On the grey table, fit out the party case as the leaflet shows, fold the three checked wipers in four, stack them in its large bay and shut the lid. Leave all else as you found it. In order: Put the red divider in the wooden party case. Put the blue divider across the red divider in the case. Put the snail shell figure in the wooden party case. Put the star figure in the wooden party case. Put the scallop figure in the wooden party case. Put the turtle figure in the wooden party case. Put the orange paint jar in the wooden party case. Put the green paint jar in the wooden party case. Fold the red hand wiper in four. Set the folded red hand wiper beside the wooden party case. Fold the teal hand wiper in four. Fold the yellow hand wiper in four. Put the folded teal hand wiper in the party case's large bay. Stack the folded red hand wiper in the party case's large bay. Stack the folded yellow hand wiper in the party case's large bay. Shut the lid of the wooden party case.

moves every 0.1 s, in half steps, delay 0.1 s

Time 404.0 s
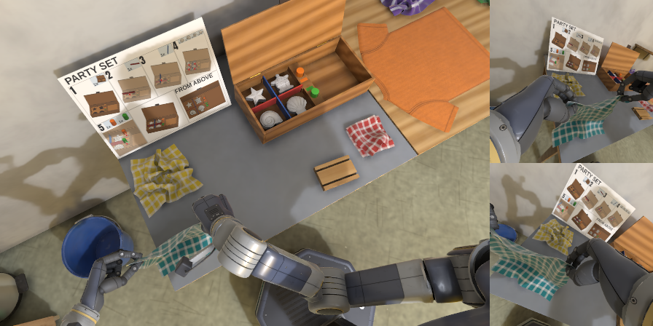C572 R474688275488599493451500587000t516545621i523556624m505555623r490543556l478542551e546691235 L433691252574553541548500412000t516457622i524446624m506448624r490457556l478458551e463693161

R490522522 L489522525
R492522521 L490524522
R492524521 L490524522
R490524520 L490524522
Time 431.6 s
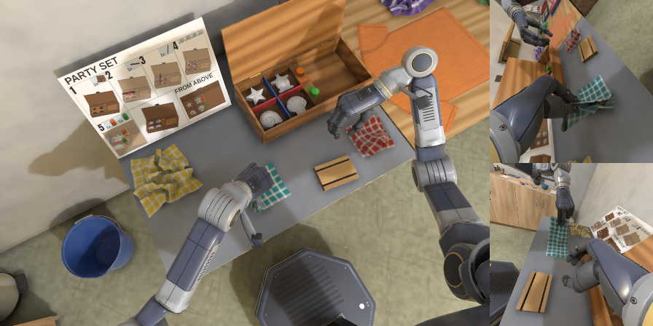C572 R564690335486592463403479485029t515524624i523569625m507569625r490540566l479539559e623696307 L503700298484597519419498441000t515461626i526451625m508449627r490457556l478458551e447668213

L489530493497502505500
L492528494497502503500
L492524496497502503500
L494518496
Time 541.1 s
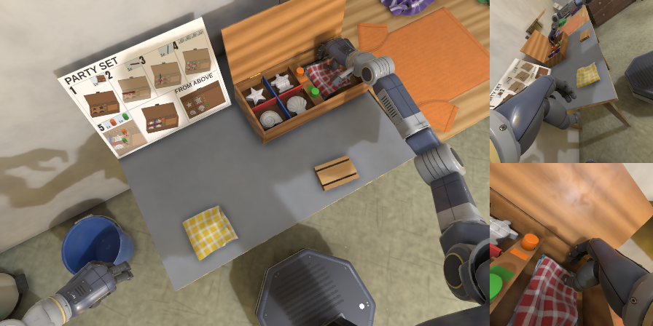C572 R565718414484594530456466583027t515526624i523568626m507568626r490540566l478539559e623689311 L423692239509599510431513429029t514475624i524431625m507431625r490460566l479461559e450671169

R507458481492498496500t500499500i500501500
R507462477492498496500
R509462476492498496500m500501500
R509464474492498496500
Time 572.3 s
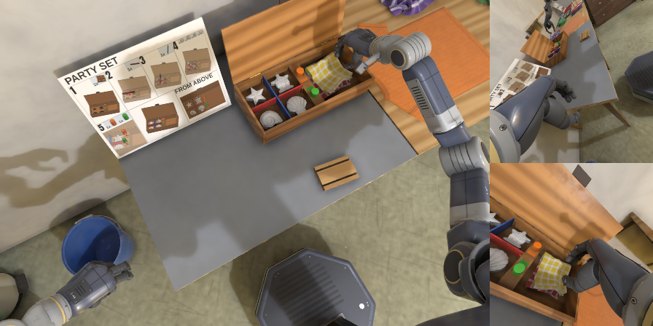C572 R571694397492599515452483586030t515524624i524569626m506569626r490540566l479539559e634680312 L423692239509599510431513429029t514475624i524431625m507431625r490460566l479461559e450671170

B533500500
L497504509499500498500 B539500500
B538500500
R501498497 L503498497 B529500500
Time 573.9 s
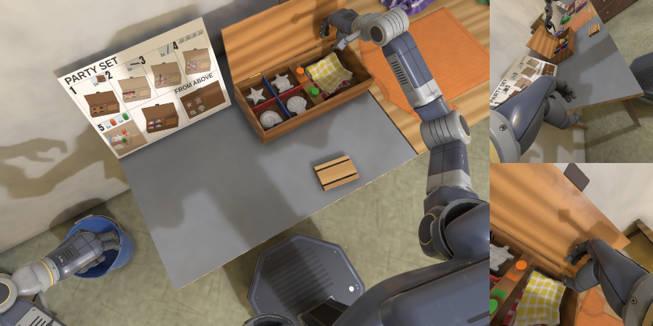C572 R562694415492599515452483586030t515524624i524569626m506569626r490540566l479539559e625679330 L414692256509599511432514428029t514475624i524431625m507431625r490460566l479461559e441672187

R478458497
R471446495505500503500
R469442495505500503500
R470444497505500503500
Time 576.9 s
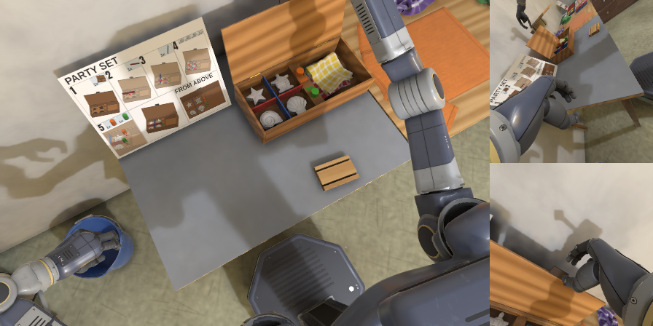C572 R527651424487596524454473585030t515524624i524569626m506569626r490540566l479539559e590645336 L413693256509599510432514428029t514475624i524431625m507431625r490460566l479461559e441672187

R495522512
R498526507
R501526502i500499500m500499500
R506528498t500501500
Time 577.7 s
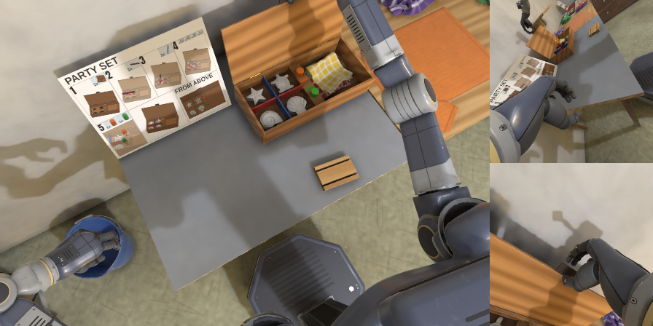C572 R526661426487596524455473585027t515525625i524567625m506568625r490540566l479539559e591651337 L413692256509599510432514428029t514475624i524431625m507431625r490460566l479461559e441672187

R505512496i500501500
hold
hold
hold
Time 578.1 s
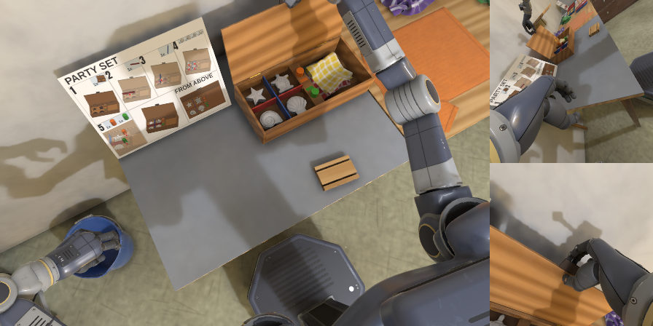C572 R526664426487596524455473585026t515526624i524567625m506568625r490540567l479539559e593653337 L413693256509599510432514428029t514475624i524431625m507431625r490460566l479461559e441671187

R506496494501500502500t500503499i500499500m500498499r500500499
R507494489t501508499i500497500m500496499r500500498l500500499
R511494488503500501500t500501500i500501500m500499500r500500499l500500501
R512492486t500504499i500498499m500498499l500501500
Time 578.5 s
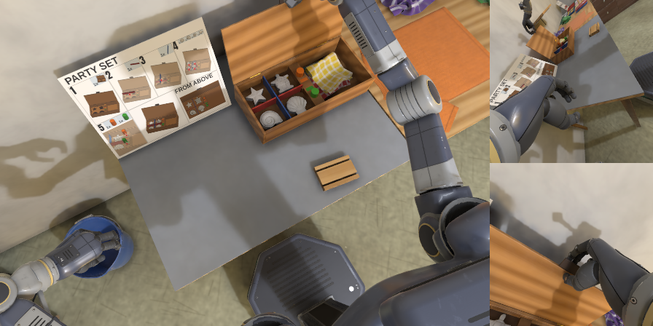C572 R527663424487596525455472585019t516531624i524566625m506565625r490540565l479539559e594654337 L413692256509599510432514428029t514475624i524431625m507431625r490460566l479461559e441671187

R512492484503500501500t499499500i500498500m500499500r500500501l500500501
R513492481t500503500i500498500
R514494479503500501500t501507498i499497499m500496499r500501498l500500498
R514494479503500501500t501512497i499495499m500494498r500500497l501500497
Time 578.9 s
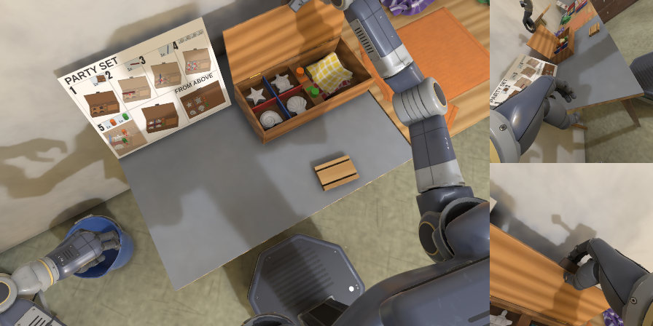C572 R529662421486595527455470584017t515532624i524564625m506564625r490540566l478539560e599656337 L413692256509599510432514428029t514475624i524431625m507431625r490460566l479461559e441671187

R508496485t501508497m500496498r500500497l501501497
Rt500504499m500497499r500500497l501501497
Rt499489503i501503501m500503502r500500502l500500502
Rt499486504m500504502r500500502l500500502
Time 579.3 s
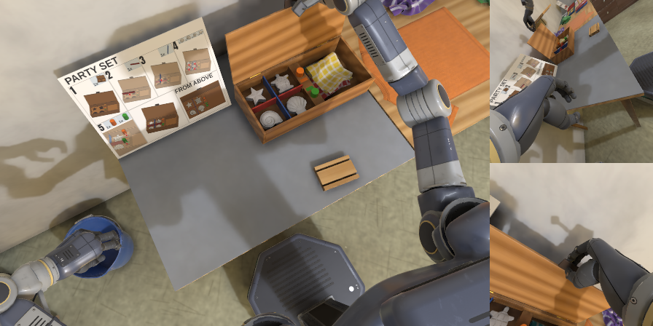C572 R530662419486595527455469584005t516541621i523560624m507560623r490540562l479540556e602658337 L414692256509599510432514428029t514475624i524431625m507431625r490460566l479461559e441671187

R503498497501500502500t499489503r500501503
R508498491t500497501m500501501r500500502l500500502
R512498486503500501500t500501500
R517496474504500501500m500499500
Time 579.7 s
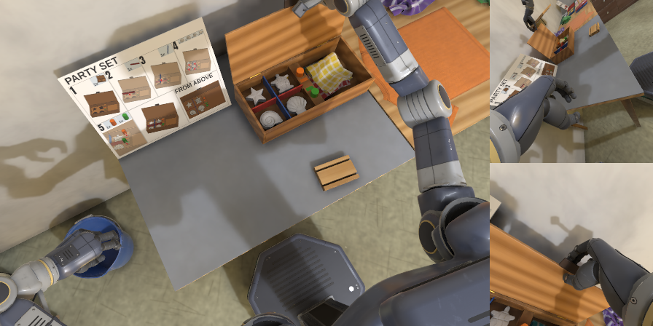C572 R530661418485595528455468584020t515529625i524564625m507564626r490540566l479539559e603659337 L413693256509599510432514428029t514475624i524431625m507431625r490460566l479461559e441671187

R523494466505500503500e539518496
R525496459506500504500e544522494
R527500454506500504500e544526492
R528502451508500504500
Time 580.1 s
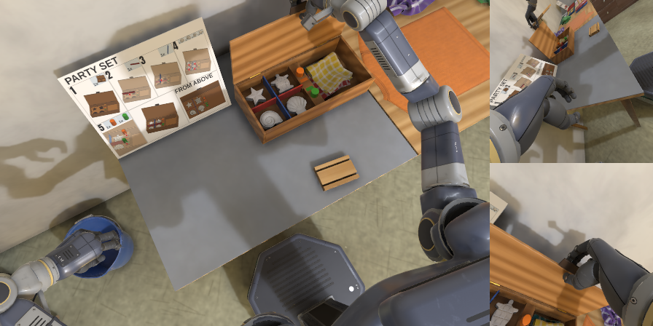C572 R534661410483593532456464582019t515530625i524564625m507564626r490540566l479539560e611663337 L414692256509599510432514428029t514475624i524431625m507431625r490460566l479461559e441672187

R532506448510500505500
R531510446508500506500
R531512446508500506500
R530516449508500504500
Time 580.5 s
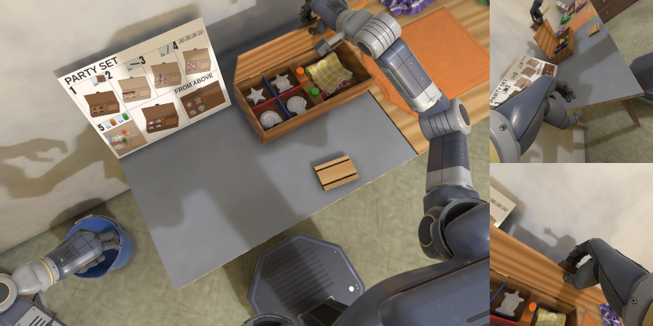C572 R540662399479590539458456580019t515530625i524564625m507563626r490540566l479539560e621671333 L414692256509599510432514428029t514475624i524431625m507431625r490460566l479461559e441671187

R530522449508500504500e540538475
R528524451510500505500
R527528454510498505500
R525534454510498505500t500501499
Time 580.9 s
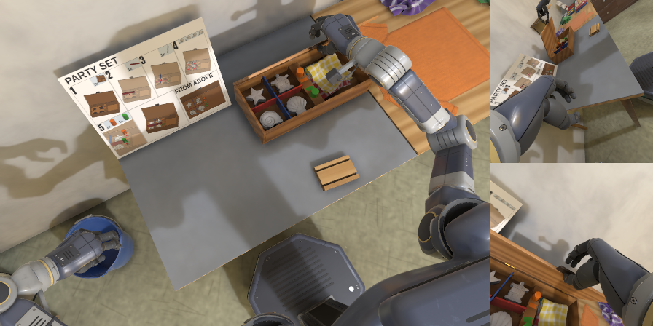C572 R546667389476586545460449576019t515529625i524564625m507563626r490540566l479539560e630681327 L414692256509599510432514428029t514475624i524431625m507431625r490460566l479461559e441672187

R526538456510500505500
R525540459510500505500
R523542461510500505500t500502500
R522544464508500506500e518558438
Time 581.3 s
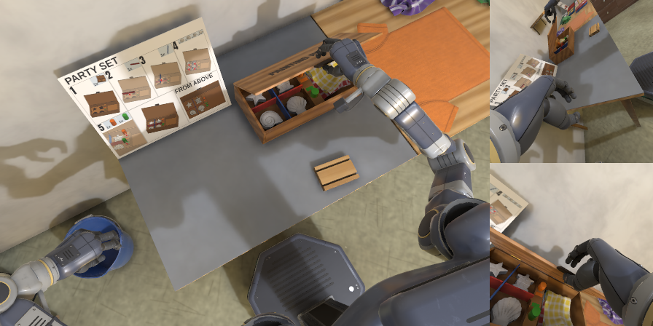C572 R551675380473581552462441571019t515529624i524564625m507563626r490540566l479539560e635695317 L414692256509599510432514428029t514475624i524431625m507431625r490460566l479461559e441672187

R521546466508500506500e514558431
R519550469510500505500e504562419
R516552472510500505500
R515548474510500505500
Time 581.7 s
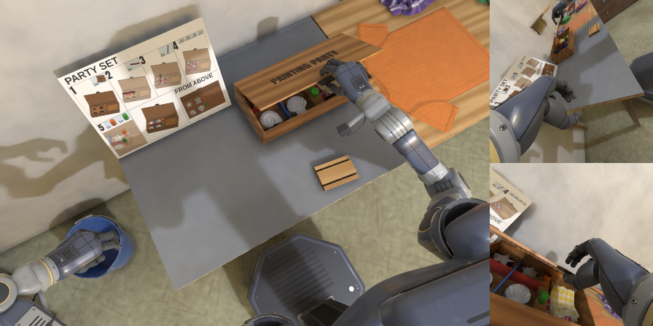C572 R555686373469576558465435567019t515530624i524564625m507563626r490540566l479539560e638709301 L414692256509599510432514428029t514475624i524431625m507431625r490460566l479461559e441672187

R512546479510500505500t500502500
R511544482509500503500
R510540484508500504500
R507534489506500504500
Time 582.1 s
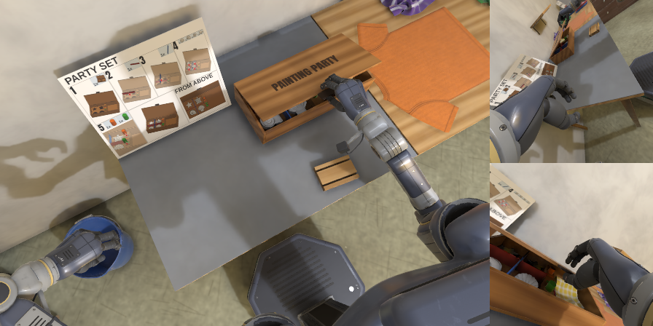C572 R557695369467570563467429562018t515530625i524564625m507563626r490540566l479539560e634720280 L414692256509599510432514428029t514475624i524431625m507431625r490460566l479461559e441672187

R506526492505500503500t500502499
R504514494
hold
hold
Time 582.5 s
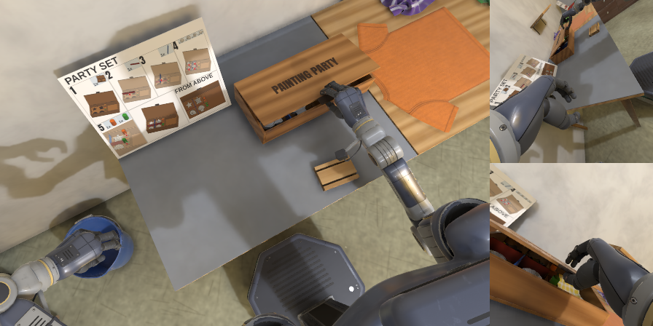C572 R558700368466567565468426559018t515531624i524564625m507563626r490540566l479539560e631724270 L413692256509599510432514428029t514475624i524431625m507431625r490460566l479461559e441672187

hold
R503510497
R503520497501500502500
R505526496503500503500
R505528496506500504500e513496475
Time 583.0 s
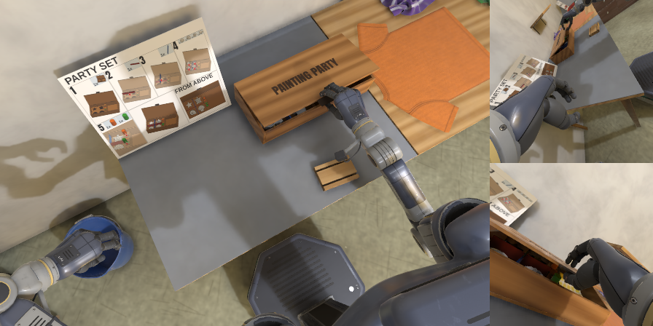C572 R558702367466567565469426560018t515530624i524564625m507563626r490540566l479539560e631724268 L414692256509599510432514428029t514475624i524431625m507431625r490460566l479461559e441672187

R506528498508500504500e533486492
R503526497505500503500e545478504
R501522497505500503500e541478510
R501516497e530482509
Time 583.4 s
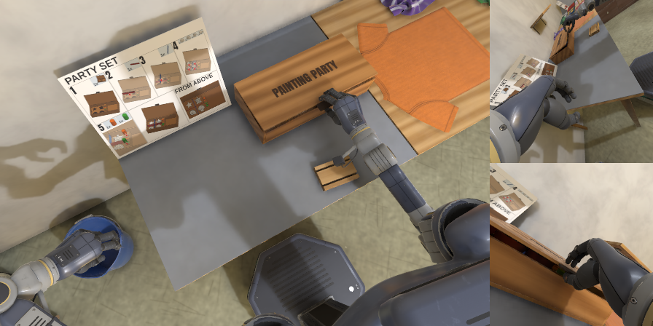C572 R558708367464563568471423556018t515530624i524564625m507563626r490540566l479539560e637722265 L413692256509599510432514428029t514475624i524431625m507431625r490460566l479461559e440672187

R502514499503500501500e521486506
R502512499503498501500e516490505
R501512497503498501500e512492505
R501508497e509494503
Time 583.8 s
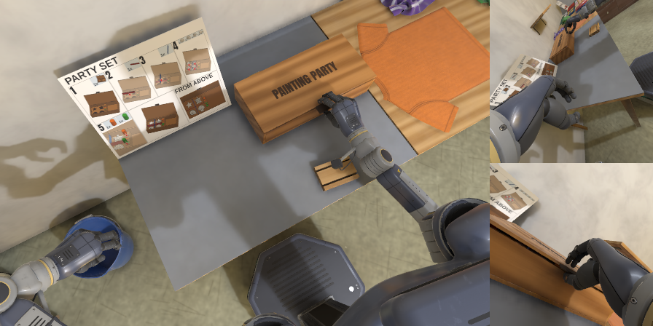C572 R558712367463561570471421554018t515530624i524564625m507563626r490540566l479539560e642718266 L414693256509599511432514428029t514475624i524431625m507431625r490460566l479461559e441671187

R502506499501500502500t501501500e505496503
R502508499e503498503
Re503500503
Rt500499500
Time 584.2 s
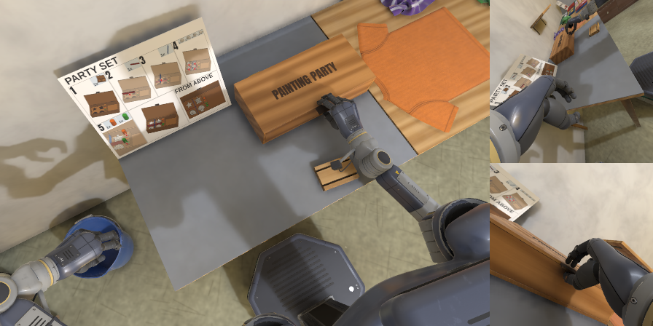C572 R558713367462560570472420553017t515531624i524564625m507563626r490540566l479539560e643717266 L414693256509599510432514428029t514475624i524431625m507431625r490460566l479461559e441672187

hold
hold
hold
R508500491t500497500i500503500m499502499e519486507 Lt501503500i500498500m500497500
R512498484t500495500i500504500m499505499e537472511 Lt501505500i500495500m500495500
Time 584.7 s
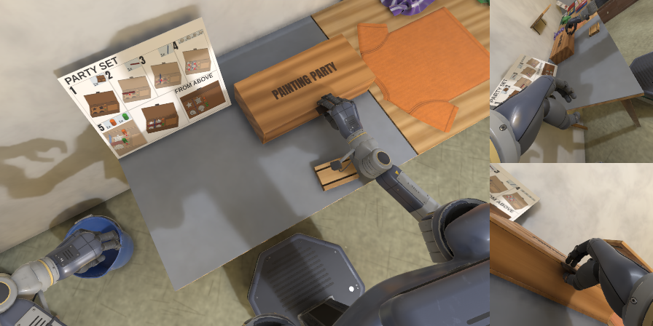C572 R558714367462560570472420553019t515530624i524564625m507564626r490540566l479539560e644717266 L413692256509599510432514428029t514475624i524431625m507431625r490460566l479461559e440672187

R514494479i500504500e539466511 Li500496500
R514494479t500496500i500504500m500504500e537468509 Lt500504500i500496500m500496500
R515496481t500497500e535468510 Lt500504500i500497500m500497500
R512498479t500496500i500504500m501504500e533468511 Lt500505500i500496500m500496500
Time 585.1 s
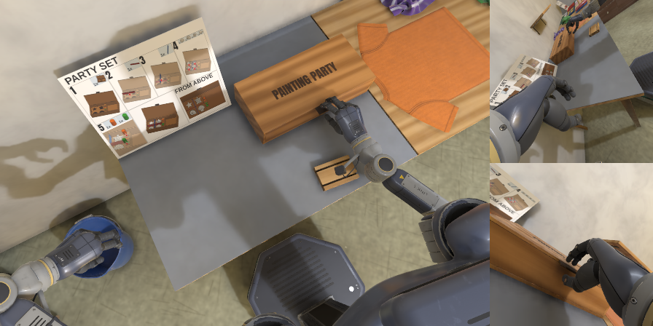C572 R561713362462560570472420553030t515525624i524569625m506570625r490540566l479539560e653709269 L414693256509599510432514428041t515481624i524425625m507425625r490460566l479461559e440672187

R512498479e530466509
R514498479497500499500t500496500i500504500m500504500e528466508 Lt500504500i500496500m500496500
R515498481e526466509 Lt500503500
R513496481t500496500i500503500m500503500e525466511 Lt500504500i500496500m499496500
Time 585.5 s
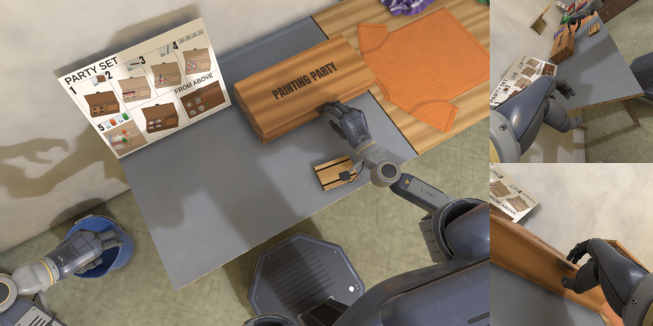C572 R563713358463561570471421554037t515521624i524573625m506574625r490540566l479539560e658704270 L414692256509599510432514428049t515485624i524421625m507421625r490460566l479461559e440671187

R510492486497500499500e523466518 Lt500504500i500496500m499496500
R510490493495500497500t500496500i500504500m500504500e522464524 Lm500497500
R513484494492500496500t500496500i500504500e524454530 Lt500504500i500496500m500496500
R516478491492500494500t500496500i500504500m500504500e527444531
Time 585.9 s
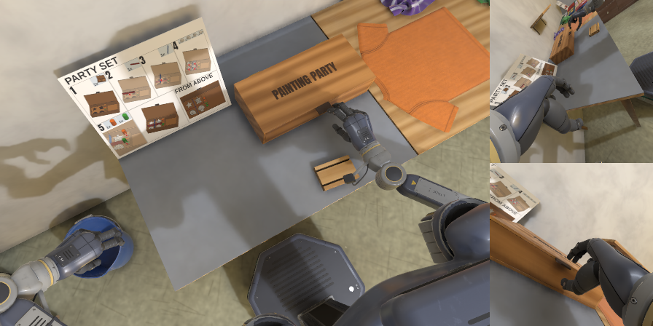C572 R566710356464564567470424557047t515516624i524578625m506578625r490540566l479539560e665694275 L414692256509599510432514428059t515490624i524416625m506416625r490460566l479461559e441671187

R516474491492498494500t500495500i500505500m500505500e526442528 Lt500504500i500496500m500496500
R516476491490498495500
R514476491490500495500t500494500i500505500m500505500 Lt500505500i500496500m500496500
R515474493490500495500t500496500i500503500 Lt500503500
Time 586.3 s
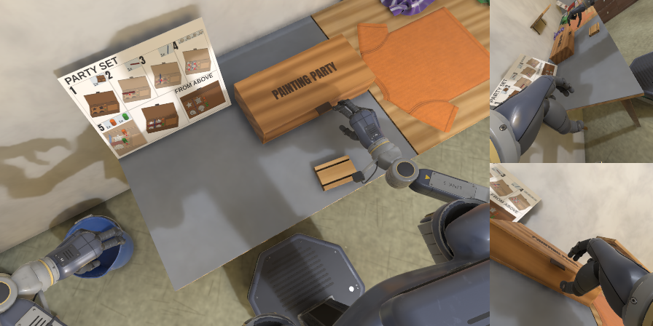C572 R569706354466570563466429561056t515512624i524582625m506582625r490540566l479539560e669684279 L414692256509599510432514428066t515493624i524412625m506412625r490460566l479461559e440672187

R515474495490500495500t500494500i500506500m500506500 Lt500505500i500496500m500496500
R514474498490500495500t500497500i500503500m500503500 Lt500503500
R512472498490500495500t500493500i500507500m500507500 Lt500505500i500496500m500495500
R513472500490500495500t500497500i500503500m500503500 Lt500503500m500497500
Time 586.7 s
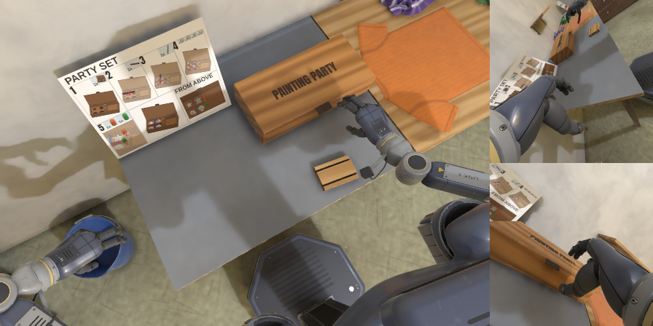C572 R572701353469576557464435567067t515506624i524588625m506588625r490540566l479539560e672670283 L414692256509599510432514428075t515498624i524408625m506408625r490460566l479461559e440672187

R513472500490500495500t500493500i500507500m500507500 Lt500504500i500495500m500495500
R513472502490500495500t500497500i500503500m500503500 Li500497500m500497500
R515472501490500495500t500492500i500507500m500507500 Lt500504500i500496500m500496500
R513474500492500494500 Lm500497500
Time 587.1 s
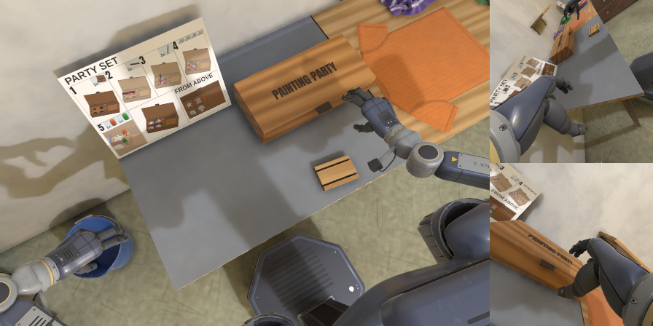C572 R574695353472581551461442571080t515500624i524594625m506594625r490540566l479539560e673653286 L414692256509599510432514428085t515503624i524403625m506403625r490460566l479461559e440672187

R508484498495500497500e496474495 Li500498500
Re505538490
Re510564486
Re508568485
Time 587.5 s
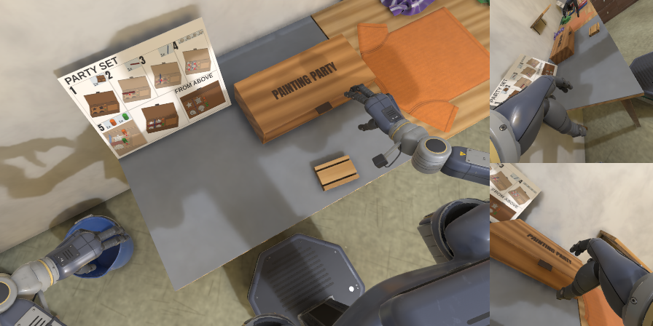C572 R575692353474584548460445573090t514494624i524599625m506599625r490540566l479539560e673647285 L414692256509599510432514428090t515505624i524401625m506401625r490460566l479461559e441672187

Re502572487
Re500576485
Re494574487
R502498499e491574486
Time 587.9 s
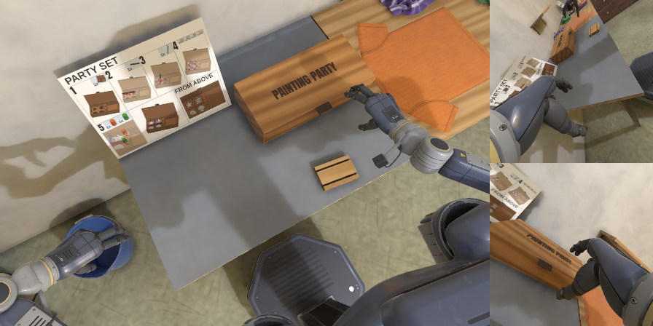C572 R575693353473584548460445573090t514494624i524599625m506599625r490540566l479539560e674662281 L414692256509599510432514428090t515505624i524401625m506401625r490460566l479461559e440672187

Re484574488
Re481578487
Re475580487
Re470578486
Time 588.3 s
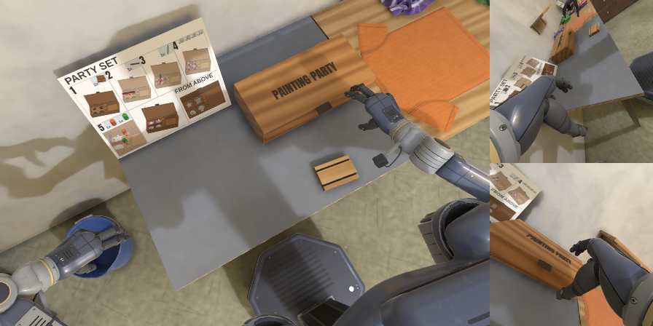C572 R576692353473584548460445573090t514494624i524599625m506599625r490540566l479539560e671679278 L414693256509599510432514428090t515505624i524401625m506401625r490460566l479461559e440672187

Re464578486
Re458578486
R502500499e452576488
Re446572490
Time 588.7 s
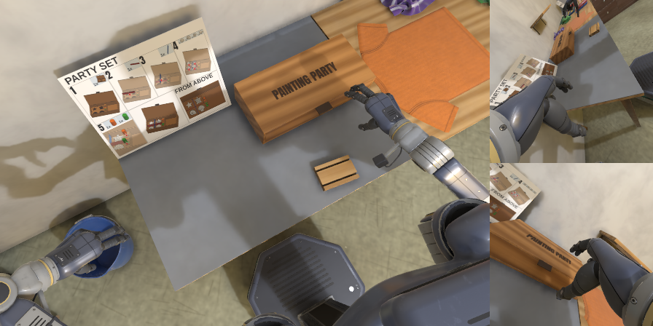C572 R576692353473584548460445573090t514494624i524599625m506599625r490540566l479539560e664696275 L414692256509599510432514428090t515505624i524401625m506401625r490460566l479461559e440672187

Re440570490
Re434566492
Re431562493
Re427556494
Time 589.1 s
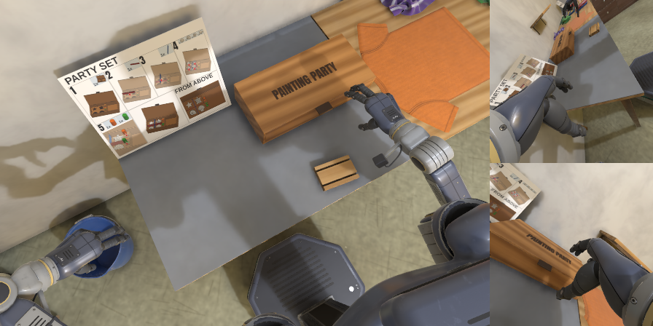C572 R576692353473584548460445573090t514494624i524599625m506599625r490540566l479539560e647714272 L414692256509599510432514428090t515505624i524401625m506401625r490460566l479461559e440672187

Re425550495
Re425542497
Re430534497
R506496498497500499500t501497500i500503500m500504500e459516511 Lt500503500i500498500m500498500
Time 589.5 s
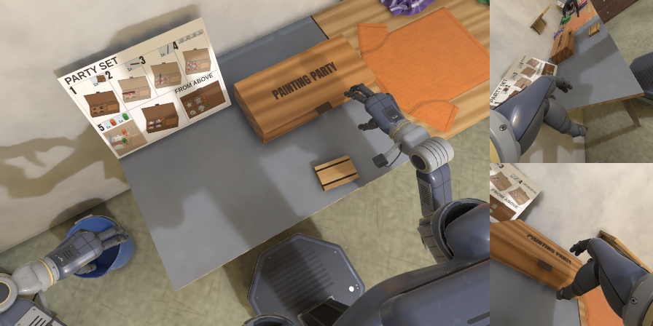C572 R575692353473584548460445573090t514494624i524599625m506599625r490540566l479539560e635722271 L414692256509599510432514428090t515505624i524401625m506401625r490460566l479461559e441672187

R510486499494500496500e515488539
R513476502492500494500t500496499i500504499m500505500e550466558 Lt500504500i500497500m500496500
R513474502492500496500i500503499e550460558 Li500498500
R509480501493500498500t500497499i500503499m500503500 Lt501503499i500496499m500495500
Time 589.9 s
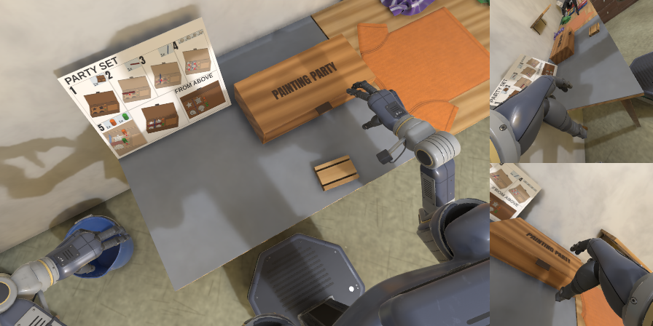C572 R577688353476587544458450576096t515490624i524604625m506604625r490540566l479539560e637719280 L414692256509599510432514428096t515510624i524397625m506397625r490460566l479461559e441672187

R506486500495500497500 Lm500497500
R506490498
R504494499 Lt500501500
R502498499498500501500
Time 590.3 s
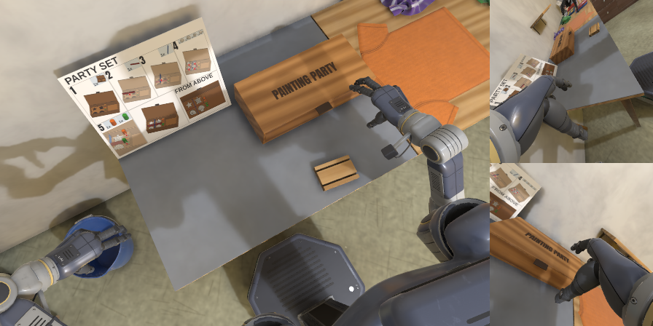C572 R578686353477588542457453577096t515488623i524605624m507606625r490540566l479539560e640716285 L414692256509599510432514428096t515512623i524394624m506394625r490460566l479461559e441672187

hold
hold
hold
hold
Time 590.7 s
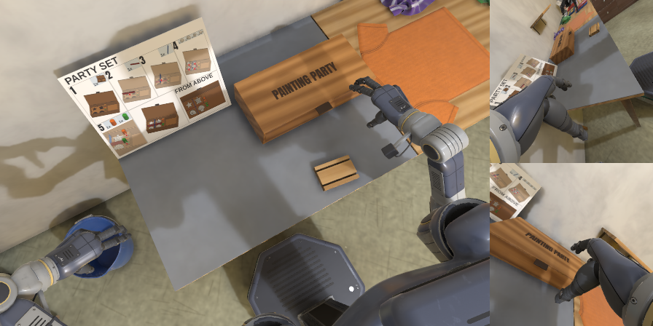C572 R578686353477588541457453578096t515488623i524605624m507606625r490540566l479539560e641715286 L414692256509599510432514428096t515512623i524394624m506394625r490460566l479461559e440672187

hold
hold
hold
hold
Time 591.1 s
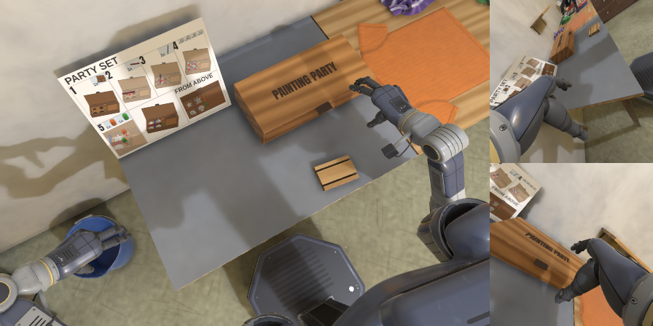C572 R578686353477588541458453577096t515488623i524605624m507606625r490540566l479539560e641715285 L414692256509599510432514428096t515512623i524394624m506394625r490460566l479461559e440672187

hold
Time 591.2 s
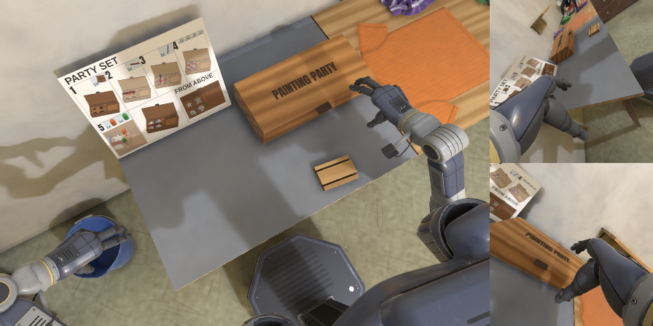C572 R578686353477588541458453577096t515488623i524605624m507606625r490540566l479539560e641715285 L414692256509599510432514428096t515512623i524394624m506394625r490460566l479461559e441672187

hold
hold
hold
hold
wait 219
done
